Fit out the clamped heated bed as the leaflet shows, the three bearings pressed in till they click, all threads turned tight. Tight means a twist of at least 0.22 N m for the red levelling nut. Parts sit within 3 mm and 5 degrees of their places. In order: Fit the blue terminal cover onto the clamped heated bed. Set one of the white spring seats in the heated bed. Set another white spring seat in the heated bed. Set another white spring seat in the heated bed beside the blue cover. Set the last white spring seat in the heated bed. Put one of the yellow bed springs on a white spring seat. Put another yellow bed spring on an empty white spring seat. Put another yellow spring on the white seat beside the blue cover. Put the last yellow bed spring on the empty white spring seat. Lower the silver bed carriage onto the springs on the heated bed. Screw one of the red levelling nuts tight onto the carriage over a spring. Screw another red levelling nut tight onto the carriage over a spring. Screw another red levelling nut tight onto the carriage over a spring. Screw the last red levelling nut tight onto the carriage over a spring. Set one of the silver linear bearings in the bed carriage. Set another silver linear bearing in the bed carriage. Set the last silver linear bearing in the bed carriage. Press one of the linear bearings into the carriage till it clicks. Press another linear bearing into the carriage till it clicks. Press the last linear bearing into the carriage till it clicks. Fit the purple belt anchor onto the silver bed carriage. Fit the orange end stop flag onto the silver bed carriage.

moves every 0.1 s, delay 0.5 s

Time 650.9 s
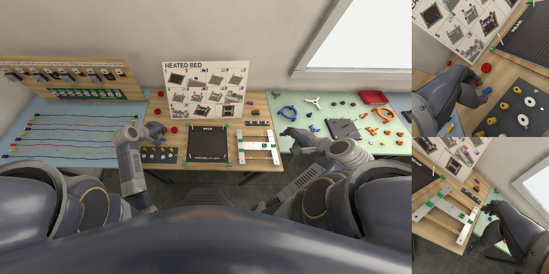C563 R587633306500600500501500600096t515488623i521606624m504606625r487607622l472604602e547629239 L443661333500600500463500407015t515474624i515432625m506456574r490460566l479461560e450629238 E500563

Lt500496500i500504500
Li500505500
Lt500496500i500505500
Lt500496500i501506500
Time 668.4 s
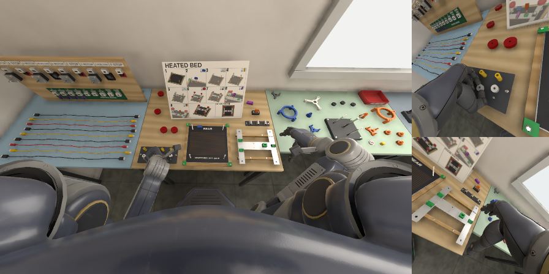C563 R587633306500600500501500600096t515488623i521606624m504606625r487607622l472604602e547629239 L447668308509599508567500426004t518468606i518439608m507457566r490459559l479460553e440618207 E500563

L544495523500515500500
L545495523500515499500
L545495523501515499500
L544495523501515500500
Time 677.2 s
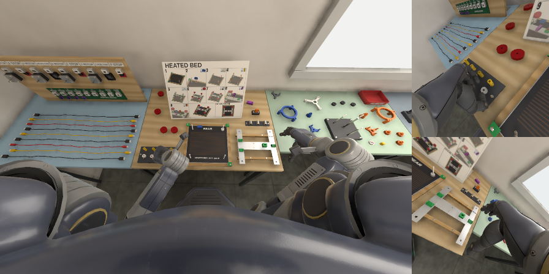C563 R587633307500600500501500600096t515488623i521606624m504606625r487607622l472604602e547629240 L456664310508598518591500459015t517474606i517432607m506457574r491460566l479461559e437625222 E500563

L501514500e496500501
L501515500
L500512500
L500506499
hold
Lt500500501
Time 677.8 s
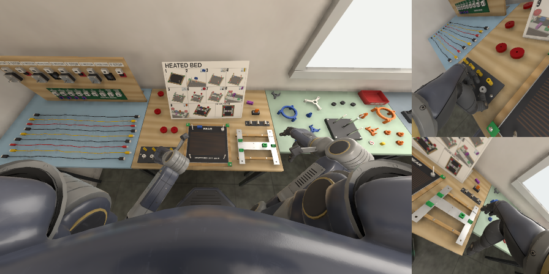C563 R587633307500600500501500600096t515488623i521606624m504606625r487607622l472604602e547629239 L456667310508598518591500459015t517474606i517432607m506457574r491460566l479461559e437625222 E500563

Lt500497501i500504501
Lt500496501
Li500505500
L499502499t500497500i500505500
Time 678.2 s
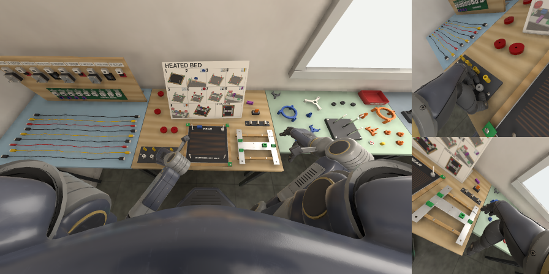C563 R587633307500600500501500600096t515488623i521606624m504606625r487607622l472604602e547629240 L456671310508598518591500459014t517474606i517432607m506457574r491460566l479461559e436625222 E500563

Li501505500
Lt500498500i500505500
Lt500497500i501505500
Lt500501500i500501500
Lt500498499i500502498m500500498r499500498l500500498
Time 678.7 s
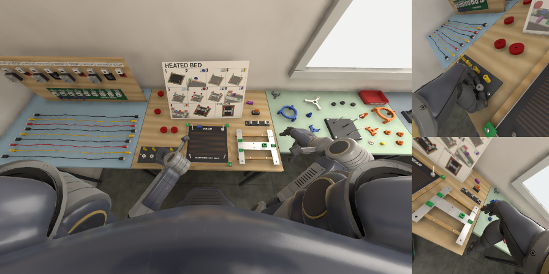C563 R587633307500600500501500600096t515488623i521606624m504606625r487607622l472604602e547629240 L456671310508598518591500459009t517471606i518436608m506457574r491460566l479461559e436625222 E500563

Li500502498m500500497r500500497
Lt501496499i501504499m500500497r500500497l501500497
Lm500500497r500500497
Lt500498499m500500497r500500497l500500498
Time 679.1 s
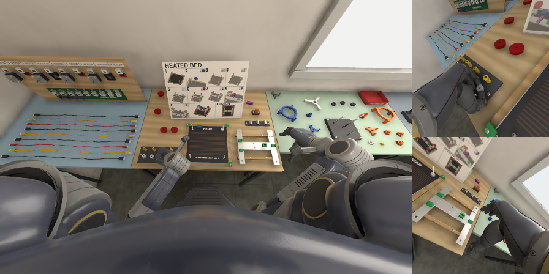C563 R587633307500600500501500600096t515488623i521606624m504606625r487607622l472604602e547629240 L456671310508598518591500459005t517469606i518440608m506457574r491460566l479461559e436625222 E500563

Lm500500497r500500497l500500498
hold
L500501500m500500497r500499498l500499498
L500497500
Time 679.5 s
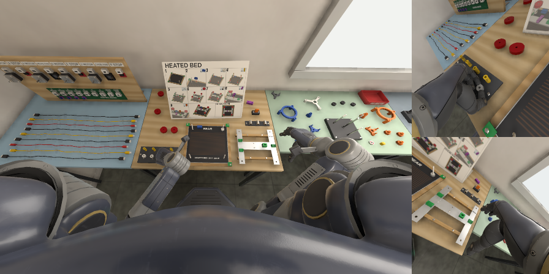C563 R587633307500600500501500600096t515488623i521606624m504606625r487607622l472604602e547629240 L456671310508598518591500459004t518468606i518440607m506457571r490460563l479461557e436624222 E500563

L500490499500501500500
L500478499501505500500t500499499i500504498m500499498r499499499l500499499
L501469499501509500500t500500499i500503498m500499500r499499500
L507464499500513500500m500499501r500499501l500500501
L516464498500516500500m500500502
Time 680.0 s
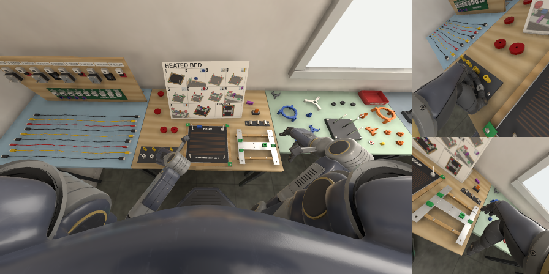C563 R587633307500600500501500600096t515488623i521606624m504606625r487607622l472604602e547629240 L456671310508598518591500459004t518468606i519440608m506457567r490460559l479460554e436625222 E500563

L529474497500517500500m500500502r500500502
L541485497500517500500
L547493498500516500500
L548498497500515500500
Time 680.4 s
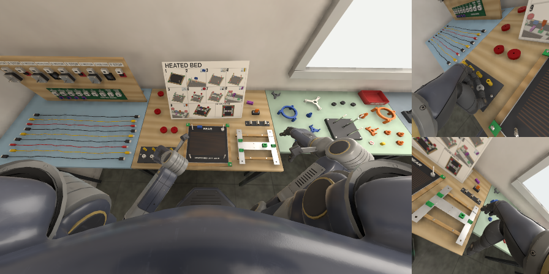C563 R587633306500600500501500600096t515488623i521606624m504606625r487607622l472604602e547629239 L457662310509598518588500452005t518468606i518440608m506456565r490459558l478459553e435624221 E500563

L549500497500515500500
L550500496500515500500
L550499496500516499500
L549499497500516499500
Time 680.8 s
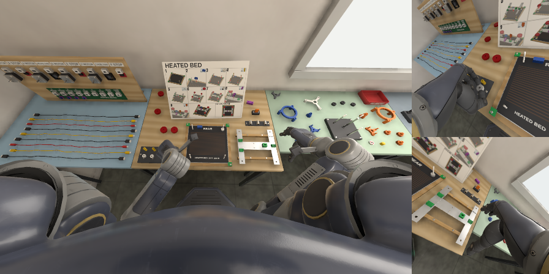C563 R587633307500600500501500600096t515488623i521606624m504606625r487607622l472604602e547629240 L469650309514598515573500432005t518468606i518440608m506456567r490458560l478459554e435625225 E500563

L549499497500515499500
L548500496500515500500
L543501497500514500500
L535503498500512499500
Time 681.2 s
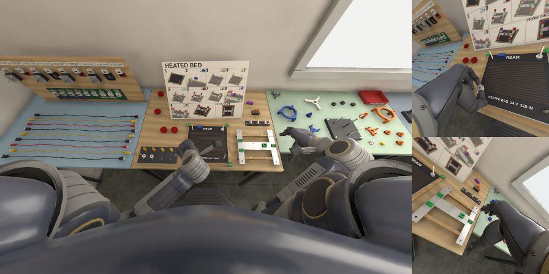C563 R587633307500600500501500600096t515488623i521606624m504606625r487607622l472604602e547629239 L491650308516598512556501417005t518468606i518440608m506456567r490459560l478459554e438628236 E500563

L522505498500508499500t500498500i501503499r500500499
L510507498t499499500
L503508498
L500507499i500503499
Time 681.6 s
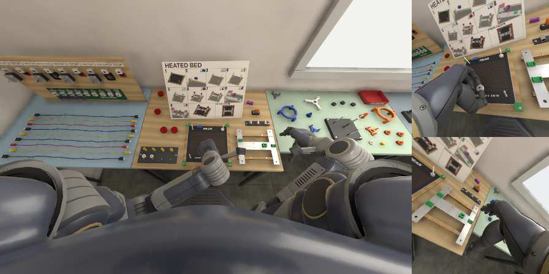C563 R587633306500600500501500600096t515488623i521606624m504606625r487607622l472604602e547629239 L513650306518598507534501406005t518468606i518440608m506456567r490459560l478459554e446630248 E500563

L499504499
Lr500500501
L499500499
hold
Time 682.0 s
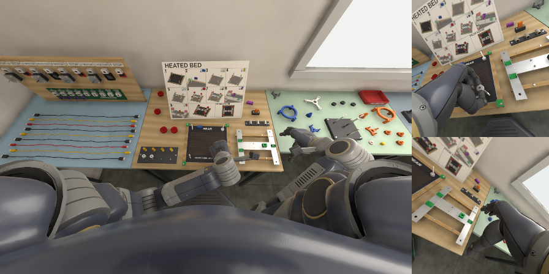C563 R587633306500600500501500600096t515488623i521606624m504606625r487607622l472604602e547629239 L524652306519598505523500403005t518468606i519440608m506456567r490459560l478459554e450630253 E500563

hold
L499500499
L499501499499500499500
L499502499
